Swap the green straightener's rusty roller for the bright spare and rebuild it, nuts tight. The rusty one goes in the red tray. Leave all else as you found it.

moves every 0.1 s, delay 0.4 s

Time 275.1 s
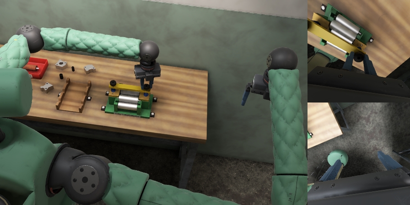C549 R604712430500600500597500474110e592711317 L505771505500600500599500511029e378716517

L499500499500556500500e508501497
Re501496503 L499500499500556500500
L499500499500555500500e506499498
L499500499500556500500
L499500499500554500500
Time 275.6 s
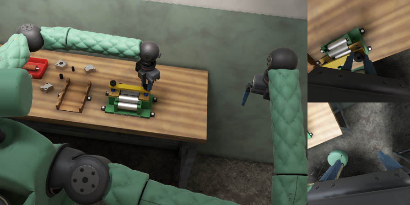C549 R604713430500600500597500474110e592712317 L505771505500600500561500421029e378715517

L499500499500554500500e505501498
L499500499500554500500
L499500500500556500500e506499498
L499500500500555500500
L499500500500555500500
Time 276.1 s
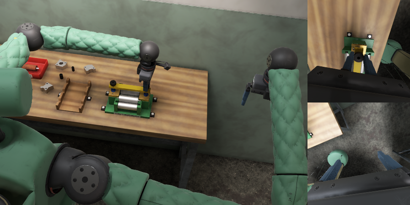C549 R604712430500600500597500474110e592711317 L505771505500600500465500406029e378714517

L499500500500554500500e505502498
L499500500500555500500
L499500500500554500500e506500498
L499500500500555500500
L499500500500554500500
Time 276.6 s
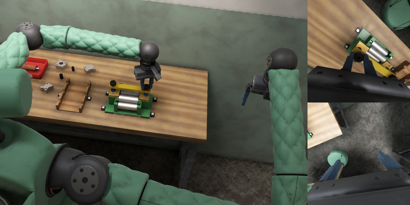C549 R604712430500600500597500474110e592712317 L505771505500600500402500482029e378713517

L499500500500555500500e507501497
Re501494502 L499500500500555500511
L499500500500540500500
L499500500500519500500
hold
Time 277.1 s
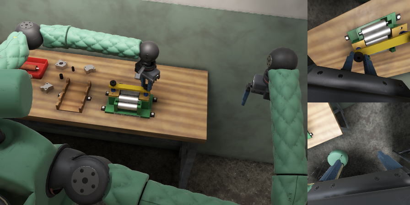C549 R604712430500600500597500474110e592712317 L505771505500600500433500574029e378712517

hold
L498497499500485499500e507499498
L499496498500464499500
L499497499500450500500
L499498499500446500500e509505497
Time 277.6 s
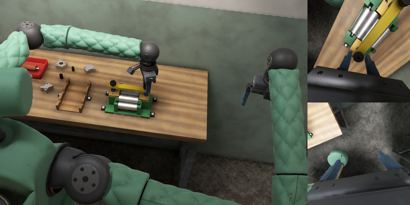C549 R604713430500600500597500474110e592711317 L505772505500600500474500597040e378712517

Re501497504 L499499499500445500500
L498499499500445500500e506502498
L498500500500446500500
L499496500500447500500
L499498499500446500500
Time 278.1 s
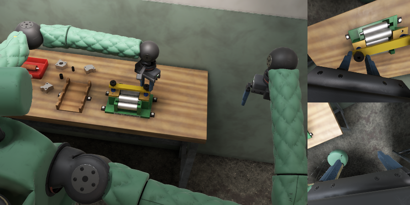C549 R604712430500600500597500474110e592711316 L505771505500600500415500552040e378712517

L499499499500445500500e509504497
L498499499500445500500
L498498499500446500500e506502498
L498499499500446500500
L499498500500446500500
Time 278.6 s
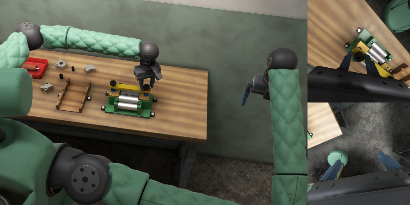C549 R604712430500600500597500474110e592711317 L505771505500600500411500455040e378713517

L499498499500446500500e509505497
L498499499500446500500
L498498499500447500500e508505497
Re501498504 L498499500500445500500
L499498499500446500500e509504497
